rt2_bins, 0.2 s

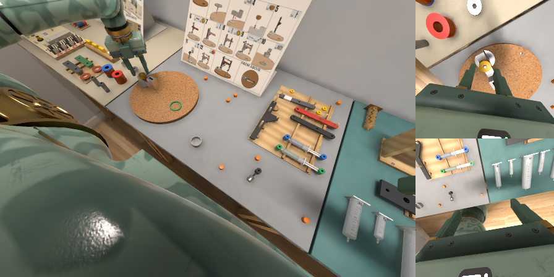R 347 -222 256, 0 0 -100, 0 -100 0, 110. L 425 526 75, 1 0 -100, 75 -66 1, 40. Base. Head 34 63. Camera 179 36 437, 37 26 -89, 57 -82 0

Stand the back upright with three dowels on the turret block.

0 128 128 128 128 128 128 0 125 119 142 123 135 120 176 128 128 128 128 128
